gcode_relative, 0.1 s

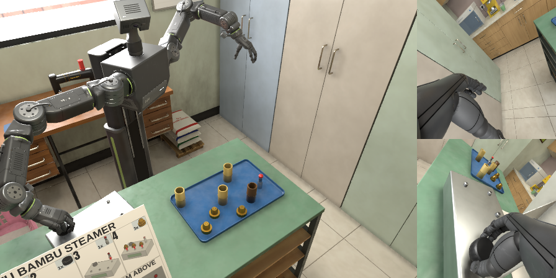R 205 -678 93, -1 0 -100, 87 49 -1, 35, tips 13 12 105, 20 60 106, 5 60 106, -9 33 55, -18 33 50. L 413 389 295, 0 0 -100, -100 0 0, 81, tips 13 10 103, 18 -89 104, 3 -90 105, -11 -90 102, -24 -88 86. Base. Camera 915 -991 929, -36 70 -62, 89 45 -2

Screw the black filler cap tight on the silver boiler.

T1 G91 G1 X-1.0 Y0.1 Z-0.6 A-0.3 B-0.2 C-10.7 S17.2
T1 M100 (thumb) 1.0 13.6 -5.0
T1 M100 (index) -0.9 -6.6 -3.0
T1 M100 (middle) 0.1 -6.7 -2.8
T1 M100 (ring) 0.0 0.0 -1.0
T1 M100 (little) 0.0 0.0 -1.0
